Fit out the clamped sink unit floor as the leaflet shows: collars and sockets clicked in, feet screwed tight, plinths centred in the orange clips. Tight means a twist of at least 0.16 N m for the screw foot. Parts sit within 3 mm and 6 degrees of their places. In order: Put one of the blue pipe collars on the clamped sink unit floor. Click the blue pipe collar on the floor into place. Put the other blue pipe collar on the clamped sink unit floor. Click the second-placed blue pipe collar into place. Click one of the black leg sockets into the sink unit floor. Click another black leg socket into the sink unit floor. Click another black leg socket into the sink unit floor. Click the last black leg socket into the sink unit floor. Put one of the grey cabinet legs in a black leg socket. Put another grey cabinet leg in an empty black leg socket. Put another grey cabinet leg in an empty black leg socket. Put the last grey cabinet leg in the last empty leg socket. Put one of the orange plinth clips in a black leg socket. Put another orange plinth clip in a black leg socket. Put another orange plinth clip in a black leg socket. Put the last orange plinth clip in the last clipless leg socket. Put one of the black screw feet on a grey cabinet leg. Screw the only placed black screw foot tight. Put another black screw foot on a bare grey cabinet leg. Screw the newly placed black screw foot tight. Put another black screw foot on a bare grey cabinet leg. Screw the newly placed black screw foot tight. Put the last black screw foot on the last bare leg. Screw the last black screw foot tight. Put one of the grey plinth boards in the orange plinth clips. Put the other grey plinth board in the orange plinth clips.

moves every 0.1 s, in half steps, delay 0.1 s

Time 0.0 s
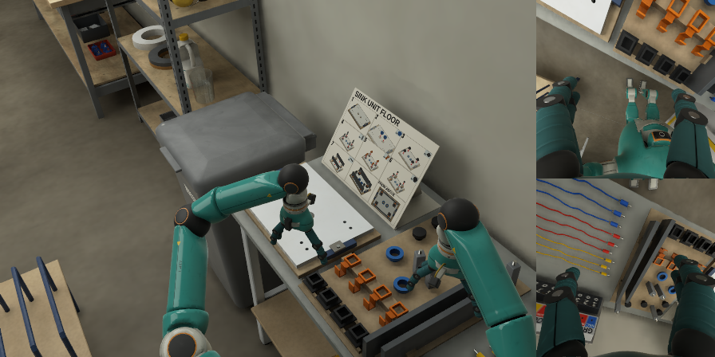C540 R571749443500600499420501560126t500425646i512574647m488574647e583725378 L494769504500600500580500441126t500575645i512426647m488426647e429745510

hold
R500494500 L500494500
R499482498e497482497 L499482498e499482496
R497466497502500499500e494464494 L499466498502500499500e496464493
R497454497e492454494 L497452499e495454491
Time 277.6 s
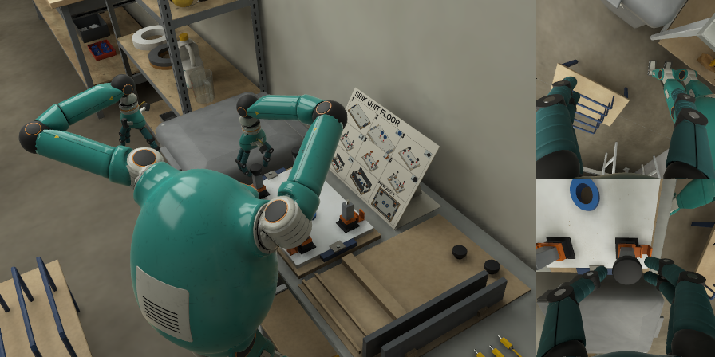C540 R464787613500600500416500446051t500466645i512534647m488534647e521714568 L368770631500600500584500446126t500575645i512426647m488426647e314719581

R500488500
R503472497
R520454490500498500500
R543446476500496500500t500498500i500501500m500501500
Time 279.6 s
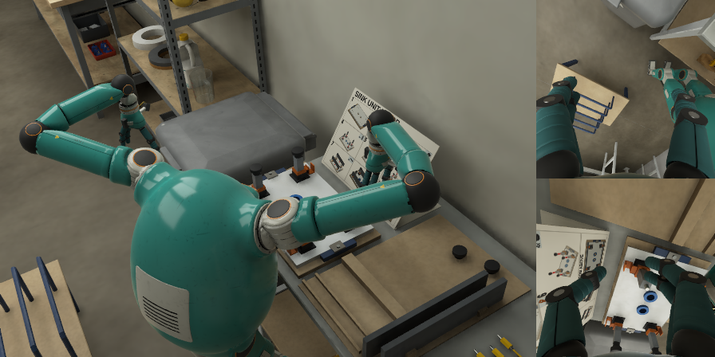C540 R561777561500600500435500424053t500464645i512534647m488534647e564716487 L368770631500600500584500446126t500575645i512426647m488426647e314719580

R614502437497488499500e492510448
R615500439499488498500e491508459
R614502437499490498500e492504469
R614502437499490498500e495506478
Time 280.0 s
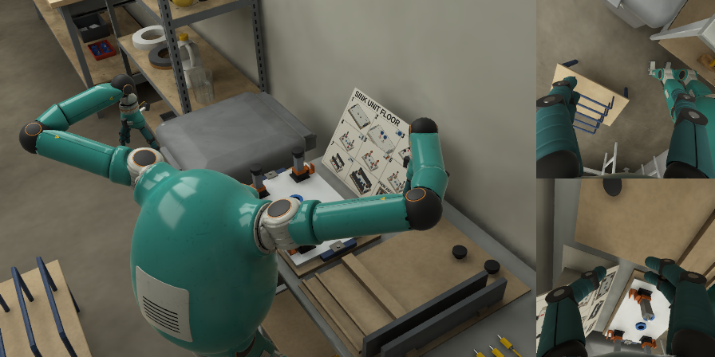C540 R583778549500600499441499420053t500464645i512534647m488534647e563718479 L368771631499600500584500446126t500575645i512426647m488426647e314719580

R614504437499490498500
R607522441499490498500
R579560459499492498500
R545598478
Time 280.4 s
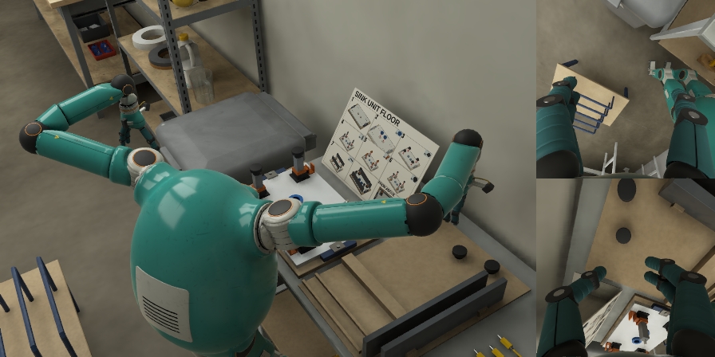C540 R607781536500600499446499416053t500464645i512535647m488534647e563719476 L368770631500600500584500446126t500575645i512426647m488426647e314719580

R519608492499498498500
R504594499
R499568503
R498542501
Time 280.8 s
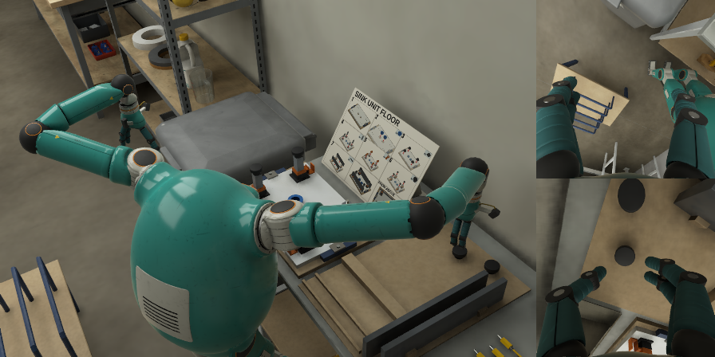C540 R610802534500600498448499415053t500464645i512535647m488534647e565724479 L368770631500600500584500446126t500575645i512426647m488426647e314719580

R500518500
hold
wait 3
R501510502
R501520502
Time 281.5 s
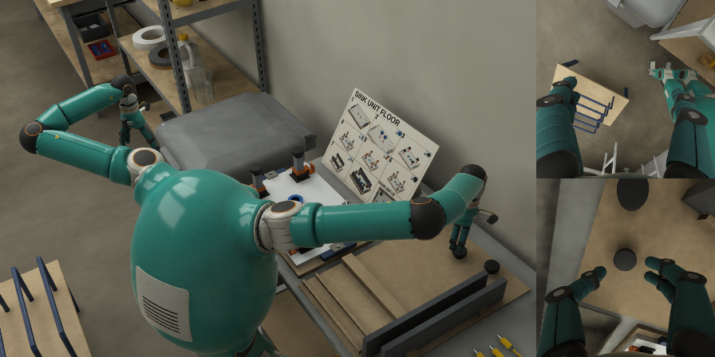C540 R610806534501600499448499415053t500464645i512535647m488534647e565726480 L368770631500600500584500446126t500575645i512426647m488426647e314719580

R501534502
R503540501
R500536500
R500526500
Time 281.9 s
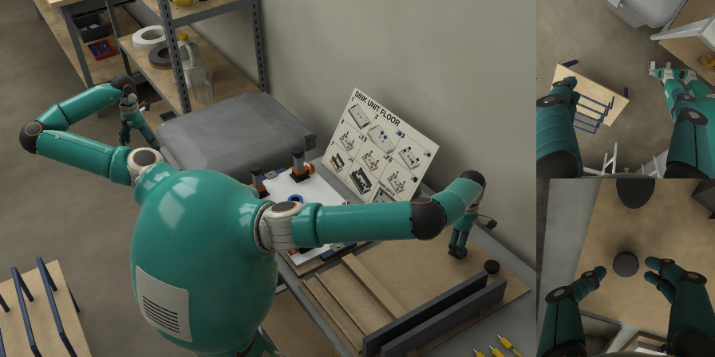C540 R611813535500600499448499415053t500464645i512535647m488534647e566728482 L368770631500600500584500446126t500575645i512426647m488426647e314719580

R500514500
hold
hold
hold
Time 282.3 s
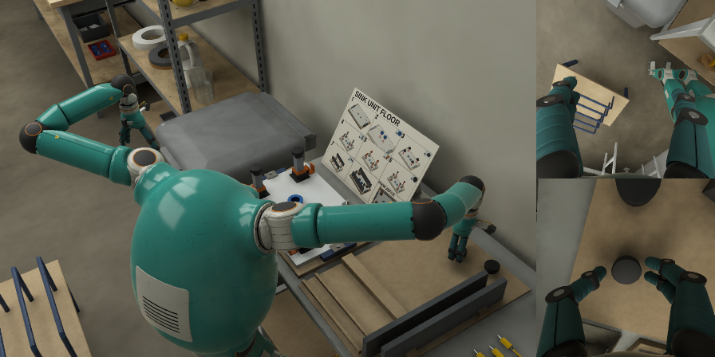C540 R611816535501600499448499415053t500464645i512535647m488534647e567729482 L368770631500600500584500446126t500575645i512426647m488426647e314719580

Rt500508500i500492500m500492500
Rt500512500i500488500m500488500
Rt500512500i500488500m500488500
Rt500503499i500497499m500497499
Rt500508497i500495498m500494498
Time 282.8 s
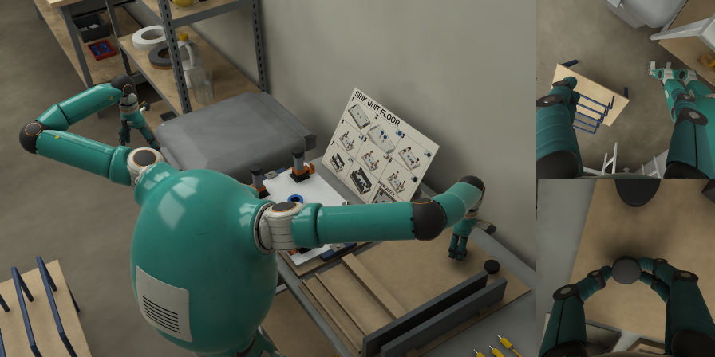C540 R611816535501600499448499415035t500473646i512525647m488526647e566729482 L368770631500600500584500446126t500575645i512426647m488426647e314719580

Rt500516494i500489496m500488496
Rt500519494i500487496m500486496
Rm500486496
Ri500486496m500484495
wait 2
R498486501500498500500
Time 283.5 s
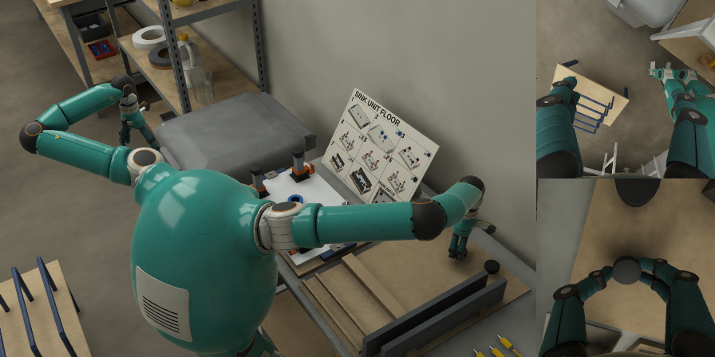C540 R611816535501600499448499415032t500475645i512525646m488525646e566729482 L368770631500600500584500446126t500575645i512426647m488426647e314719580

R493472504500496500500
R469462514500488500500
R441456527500478500500
R418452538500468500500e490472482
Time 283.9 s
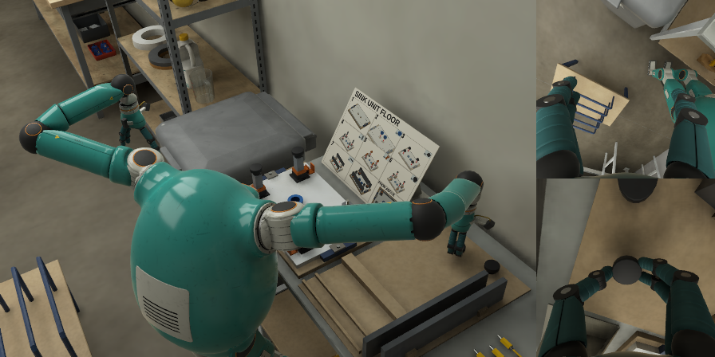C540 R606810537501600499454499411032t500475645i512524646m488525646e565726479 L368770631500600500584500446126t500575645i512426647m488426647e314719580

R401452545501462502500
R391452548501458502500
R390456549499456503500
R392452550499458503500
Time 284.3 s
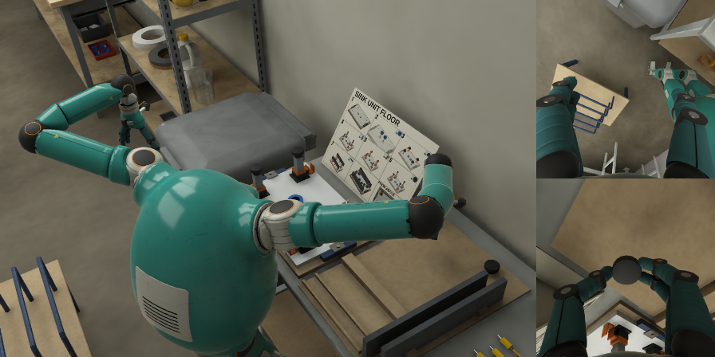C540 R587801545501600499477500403032t500475645i512524646m488525646e564722477 L368770631499600500584500446126t500575645i512426647m488426647e314719581

R392452550501458502500
R390452549501458502500
R390452549501458502500e506482546
R391452548501458502500e503478558
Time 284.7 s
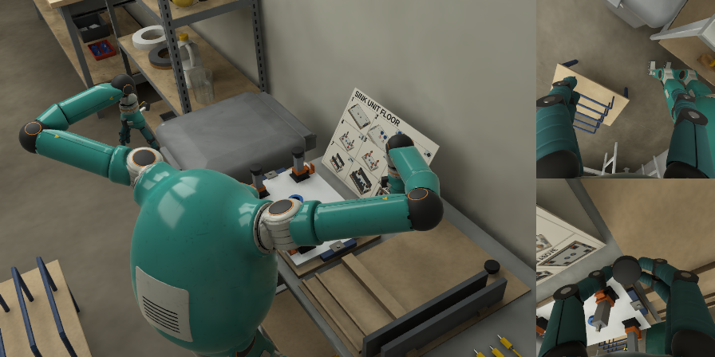C540 R564790556501600500509499400032t500475645i512524646m488525646e564720482 L368770631499600500584500446126t500575645i512426647m488426647e314719581

R395454547500458500500e502478566
R405458544500462500500
R421468535499470503500
R448486522501480502500
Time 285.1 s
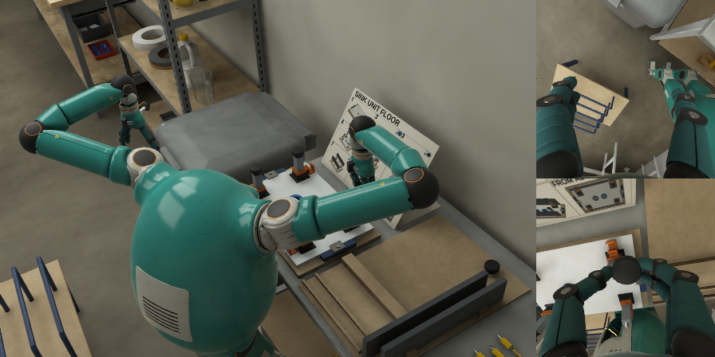C540 R541780566501600500539499408032t500475645i512524646m488525646e565715496 L368770631500600500584500446126t500575645i512426647m488426647e314719580

R473506513501490502500
R489512505501496502500
R498508501
R500506500
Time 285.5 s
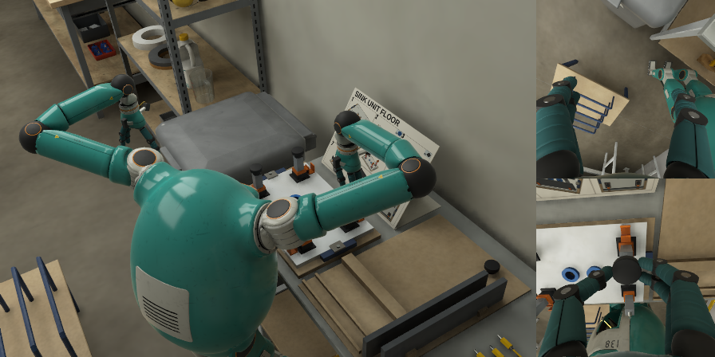C540 R533780569500600500548500412032t500475645i512524646m488525646e565715502 L368770631499600500584500446126t500575645i512426647m488426647e314719580

hold
R500502500
hold
hold
R499506498498500501500
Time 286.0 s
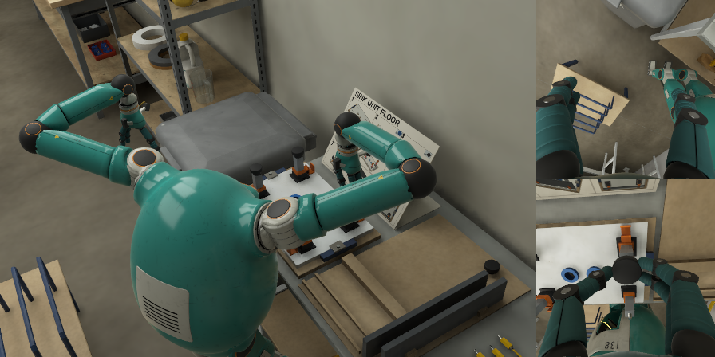C540 R533780569500600500548500412032t500475645i512524646m488525646e565715502 L368770631500600500584500446126t500575645i512426647m488426647e314719580

R497512499
R498514501
R498512501
R500510500
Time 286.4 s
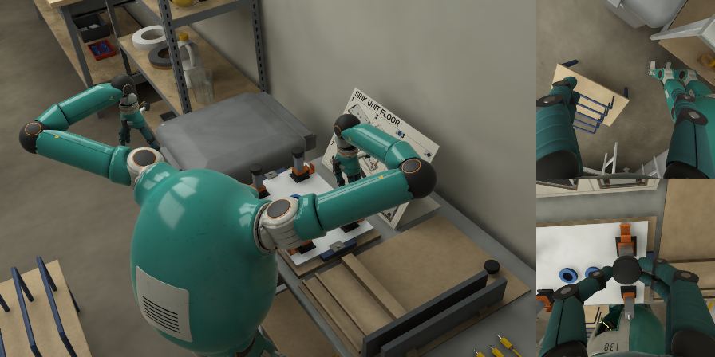C540 R533782569500600499548499412032t500475645i512524646m488525646e565716503 L368770631500600500584500446126t500575645i512426647m488426647e314719580

R500508500
R500506500
R500506500
hold
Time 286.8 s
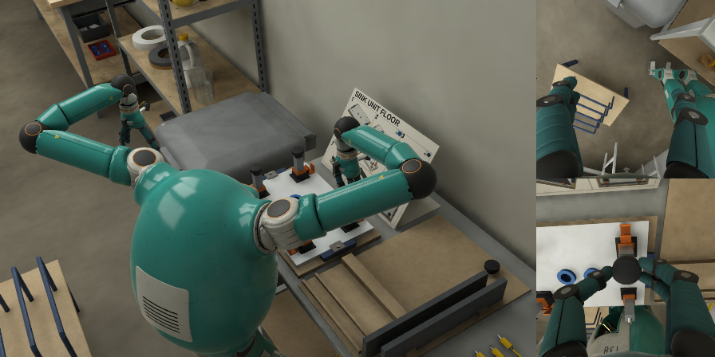C540 R533784569500600499548499412032t500475645i512524646m488525646e565717503 L368770631500600500584500446126t500575645i512426647m488426647e314719580

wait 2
R500500500
R500504500
R500508500
hold
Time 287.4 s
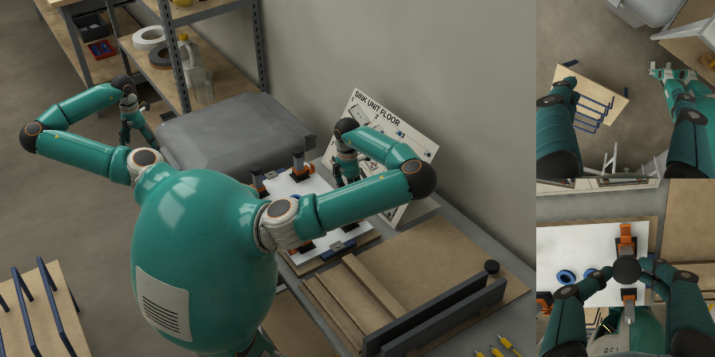C540 R533785569500600499548499412032t500475645i512524646m488525646e565717503 L368770631500600500584500446126t500575645i512426647m488426647e314719580

R500502500500508500500
R502502499500546500500
R502502499500586500500e497492499
R502502499500604500500
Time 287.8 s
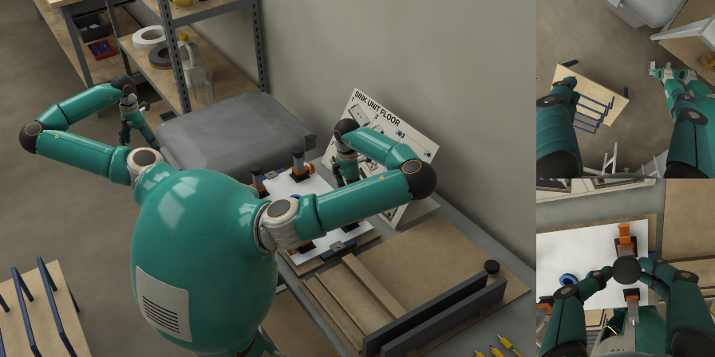C540 R533786569500600499535499406032t500475645i512524646m488525646e565717503 L368770631500600500584500446126t500575645i512426647m488426647e314719580

R502502499500610500500
R502502499500610500500e499494496
R502502499500608500500
R500502500500608500500
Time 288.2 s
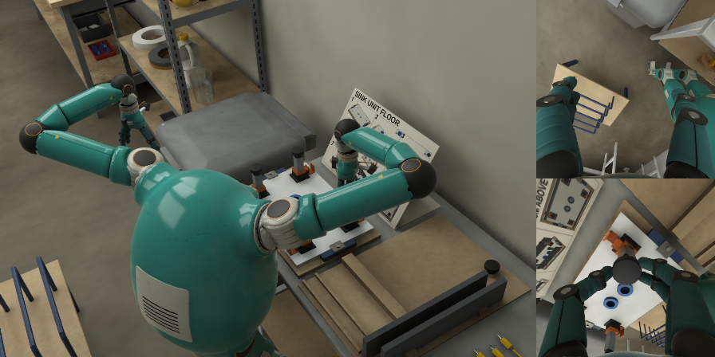C540 R533786569500600500458500409032t500475645i512524646m488525646e565715502 L368770631500600500584500446126t500575645i512426647m488426647e314719580

R499502498500610500500e498490494
R501502497501610502500
R501502497501610502500
R499502498500608500500
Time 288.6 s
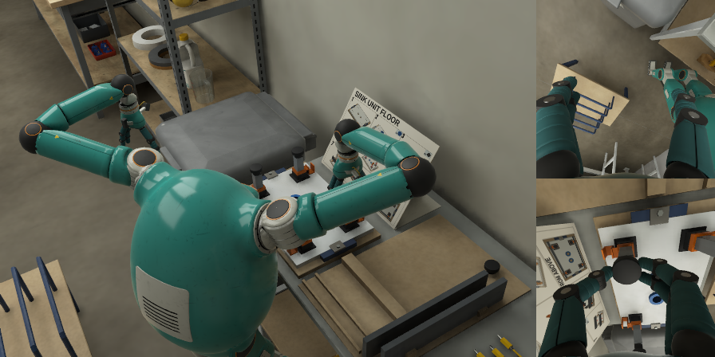C540 R533786569500600500405500469032t500475645i512524646m488525646e564714502 L368770631500600500584500446126t500575645i512426647m488426647e314719580

R499502498500608500500e495490504
R500502500501608502500
R499502498499602503500t500514496i500490498m500489497
R499502498498564501500t500505499i500496499m500496499
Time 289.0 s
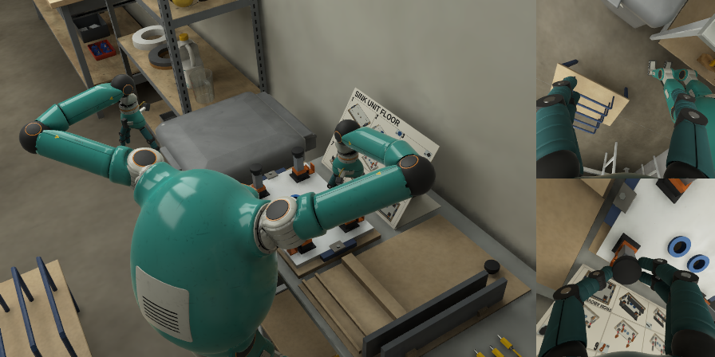C540 R533786568500600500412500548032t500475645i512524646m488525646e564713501 L368770631500600500584500446126t500575645i512426647m488426647e314719581

R500502500500524500500t500499500i500501500m500501500
Rt500498500i500502500m500502500
Rt500497500i500503500m500503500
R500502500t500497500i500504500m500503500
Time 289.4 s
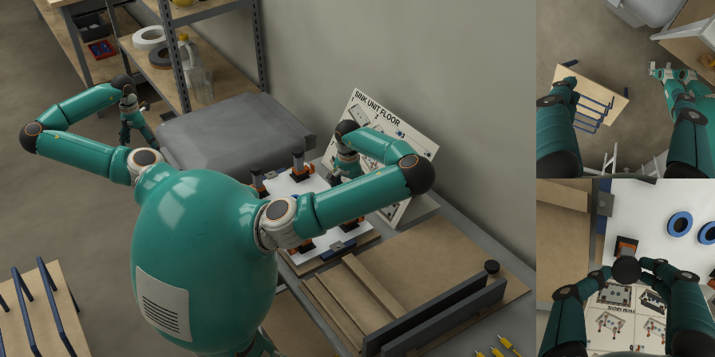C540 R533786568500600500430500571037t500473645i512526646m488527646e564712502 L368770631500600500584500446126t500575645i512426647m488426647e314719580

Rt500497500i500503500m500503500
hold
Rt500498500i500502500
Rm500501500
Rt500498500
hold
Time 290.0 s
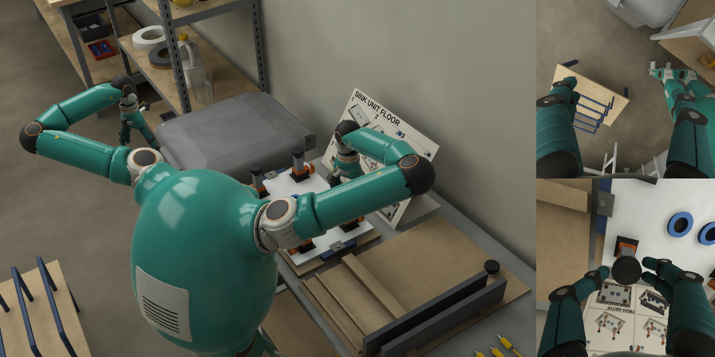C540 R533786568500600500429500571045t500468645i512531646m488531646e564712502 L368770631500600500584500446126t500575645i512426647m488426647e314719580

hold
R500500500500450500500
R501500502499400498500e501504504
R503500501499384498500
R501500502500382500500e501502502
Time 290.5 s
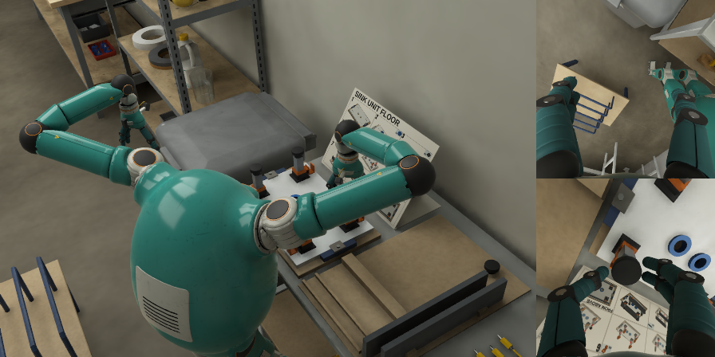C540 R533786568500600500405500531046t500468645i512531646m488531646e564713502 L368770631500600500584500446126t500575645i512426647m488426647e314719580

R501502502500382500500
R499500503502382499500
R498500501501380497500
R500500500499380498500e501504504
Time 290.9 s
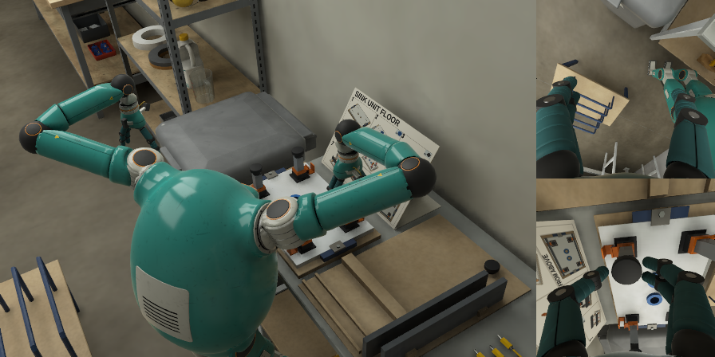C540 R533786569500600500416500446046t500468645i512531646m488531646e565714502 L368770631500600500584500446126t500575645i512426647m488426647e314719580

R499500503499382498500
R499500503500382500500
R498498501500382500500e502504499
R499500498500382500500
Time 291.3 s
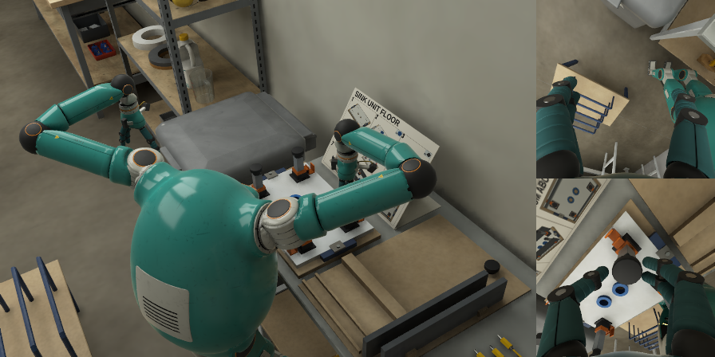C540 R533786569500600500489500401046t500468645i512531646m488531646e565716503 L368770631500600500584500446126t500575645i512426647m488426647e314719580

R497500499502380499500
R498500501502380499500
R500500500499382498500e501502502
R499500498499382498500
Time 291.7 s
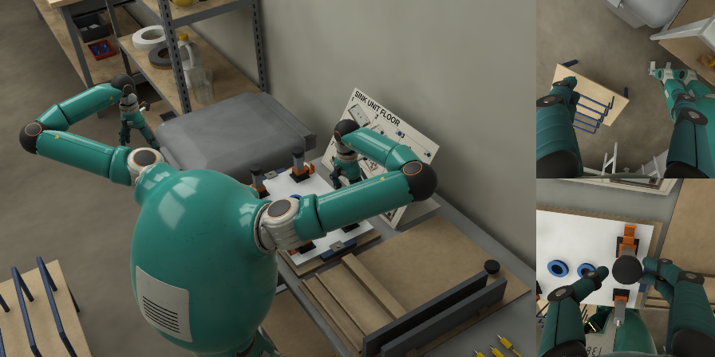C540 R533786569500600500571500429046t500468645i512531646m488531646e566718502 L368770631500600500584500446126t500575645i512426647m488426647e314719580

R499500498500382500500
R499502498500382500500e503508497
R500500500502380499500
R499498498502380499500
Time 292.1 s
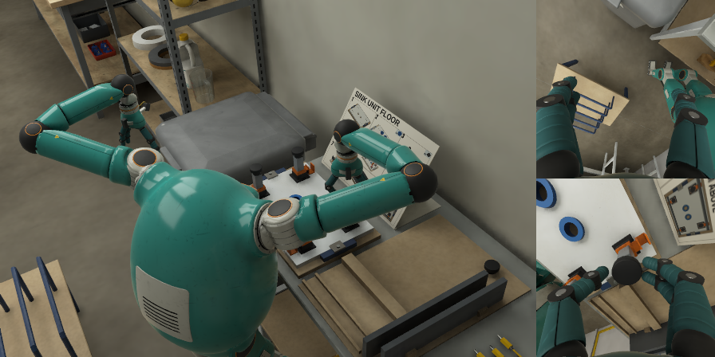C540 R533786569500600500599500510046t500468645i512531646m488531646e566719502 L368770631500600500584500446126t500575645i512426647m488426647e314719581

R501500497499382498500e501502497
R501500497499382498500
R500500500500382500500
R502500499500382500500
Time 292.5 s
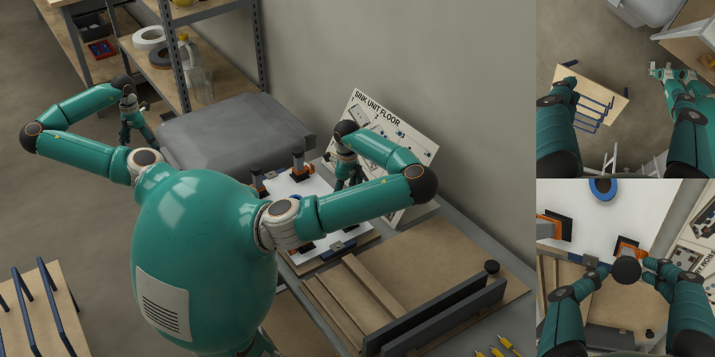C540 R533786568500600500555500584046t500468645i512531646m488531646e566720502 L368770631500600500584500446126t500575645i512426647m488426647e314719580

R502500499500382500500e500502500
R502500499499388498500t500503501i500497501m500497501
R500500500500430500500t500510501i500491501m500496501
R500500500500476500500i500496500m500495500
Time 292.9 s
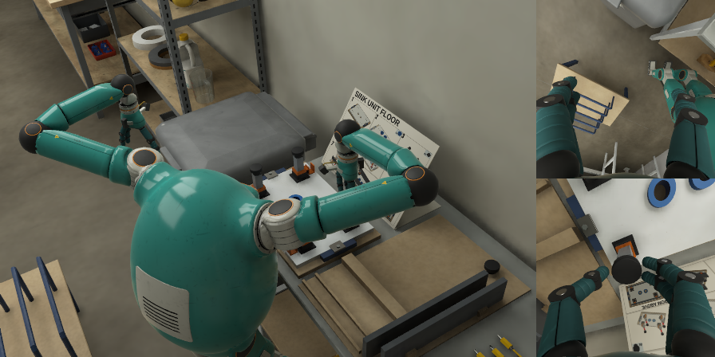C540 R533786568500600500476500597043t500469645i512530647m488530647e567721502 L368770631500600500584500446126t500575645i512426647m488426647e314719580

Rt500505500i500494500m500494500
R500500500i500498499m500499499
R500500500500500500500t500507498i500493499m500495499
Rt500514495i500490497m500491497
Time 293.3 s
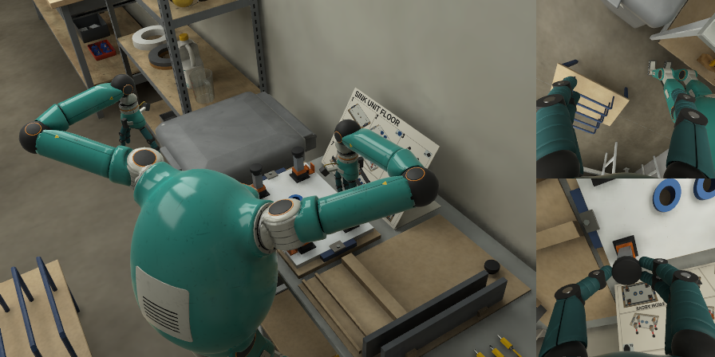C540 R533786568500600500472500596035t500474646i512526647m488527647e567722502 L368770631500600500584500446126t500575645i512426647m488426647e314719580

Rt500518494i500487496m500488497
R500500500500508500500
R498500501500550500500m500488497
R498500501500594500500
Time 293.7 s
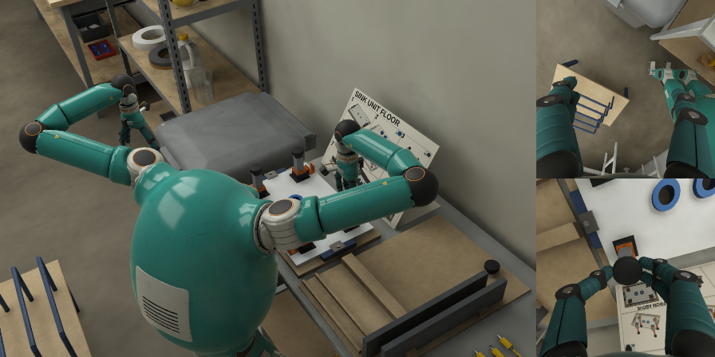C540 R533786568500600500478500598033t500476645i512525647m488526647e567722502 L368770631500600500584500446126t500575645i512426647m488426647e314719580

R498500501500614500500e498490501
R500500500501618502500
R500500500501620502500
R498500501501620502500e496490501
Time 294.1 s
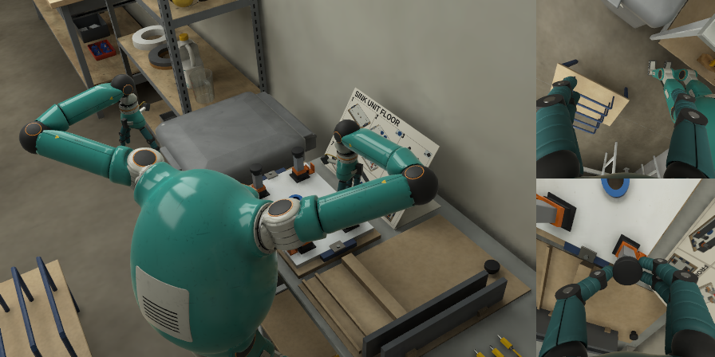C540 R533786568500600500559500581033t500476645i512525647m488526647e566720502 L368770631500600500584500446126t500575645i512426647m488426647e314719580

R499500503500620500500
R501500502498620501500
R501500502499618503500
R500500500501618502500e496488499
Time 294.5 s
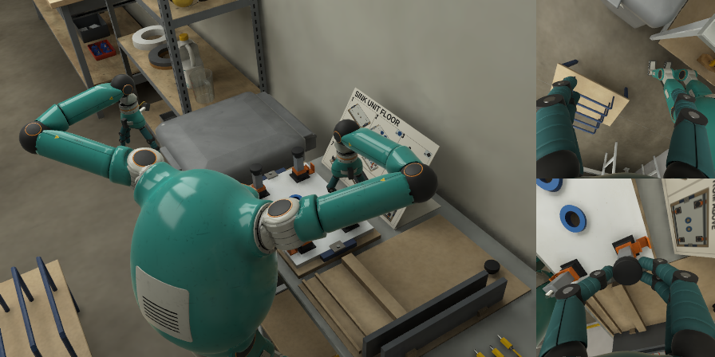C540 R533786569500600500600500494033t500476645i512525647m488526647e566719502 L368770631500600500584500446126t500575645i512426647m488426647e314719580

R500500500500620500500
R501500502500620500500
R501500502500618500500
R501500502500618500500
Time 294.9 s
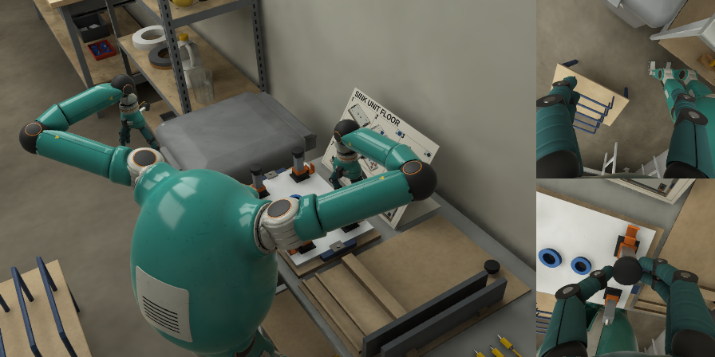C540 R533786569500600500567500425033t500476645i512525647m488526647e566717502 L368770631500600500584500446126t500575645i512426647m488426647e314719580

R500500500501620502500e497490497
R502500499501620502500
R502500499500618500500
R502500499500618500500
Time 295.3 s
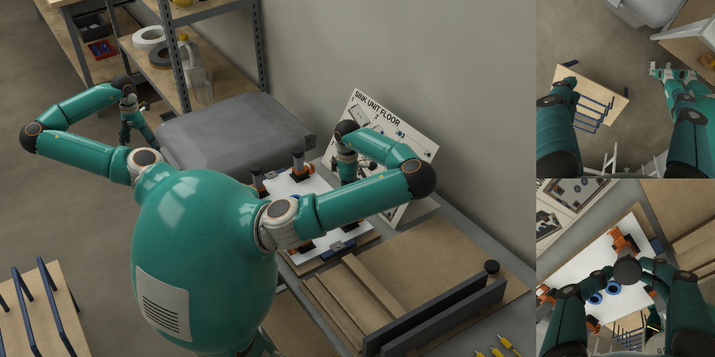C540 R533786569500600500484500401033t500476645i512525647m488526647e565716502 L368770631500600500584500446126t500575645i512426647m488426647e314719580

R500500500501620502500e496490499
R500500500501620502500
R502500499500620500500
R502500499500620500500
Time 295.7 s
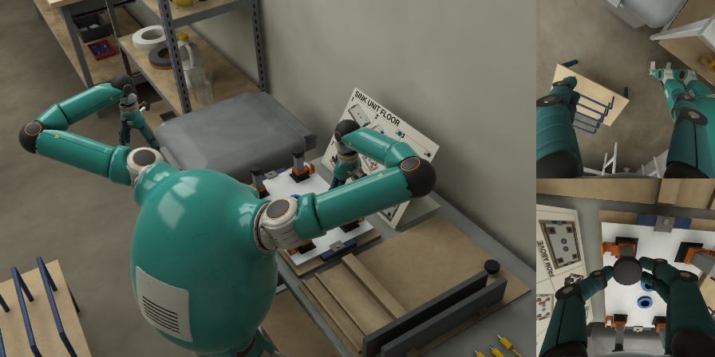C540 R533786569500600500413500450033t500476645i512525647m488526647e565715502 L368770631500600500584500446126t500575645i512426647m488426647e314719580

R499500498501618502500e496490499
R499500498501618502500
R499498498499620503500
R499498498498612501500t500512497i500490498m500491498
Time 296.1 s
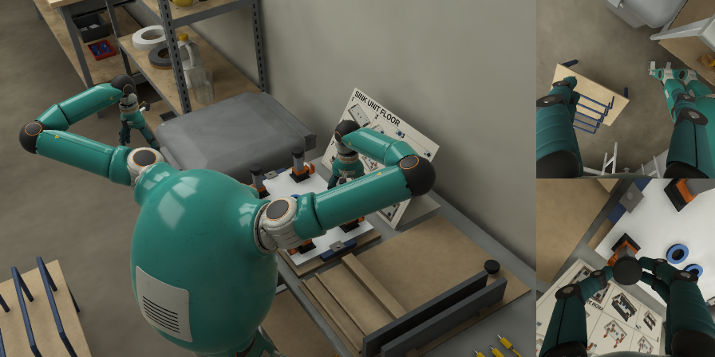C540 R533786568500600500412500547033t500476645i512525647m488526647e564713502 L368770631500600500584500446126t500575645i512426647m488426647e314719580

R500500500500570500500t500504499i500497499m500497499
Rt500499500i500501500m500501500
R500500500500504500500t500498500i500502500m500502500
Rt500497500i500503500m500503500
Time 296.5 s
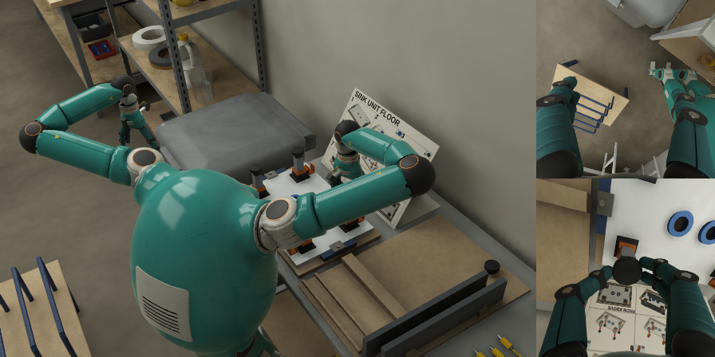C540 R533786568500600500430500571036t500474646i512527647m488528647e564713502 L368770631500600500584500446126t500575645i512426647m488426647e314719580

Rt500496500i500504500m500504500
Rt500494500i500505500m500504500
Ri500503500m500502500
Rt500498500i500501500
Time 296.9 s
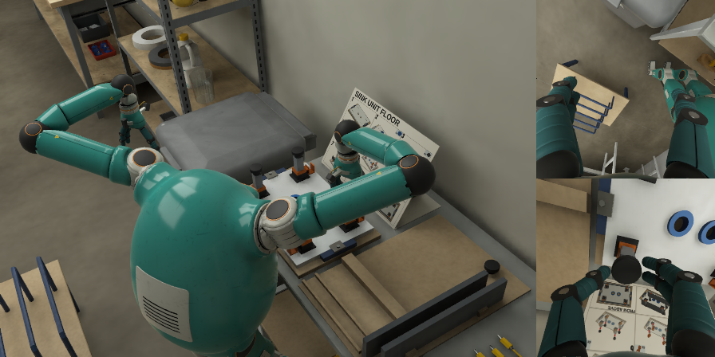C540 R533786568500600500430500572045t500469646i512531647m488531647e564713502 L368770631500600500584500446126t500575645i512426647m488426647e314719580

hold
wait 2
R500500500500450500500e498496501
R500500500500400500500
R501500502500384500500
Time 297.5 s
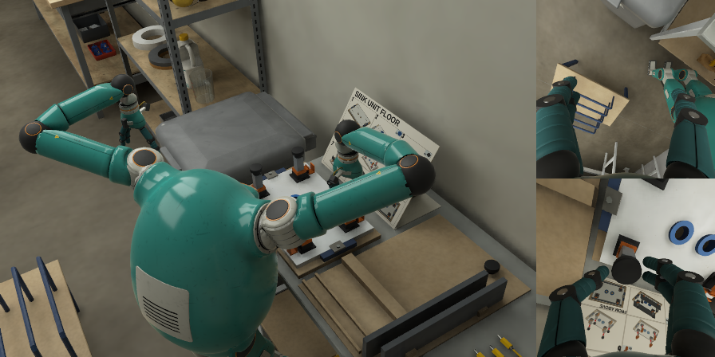C540 R533786568500600500414500552047t500468646i512532647m488532647e564712502 L368770631500600500584500446126t500575645i512426647m488426647e314719580

R501502502499382498500
R501500502501380497500e501502502
R501500502502382499500
R498500501500382500500
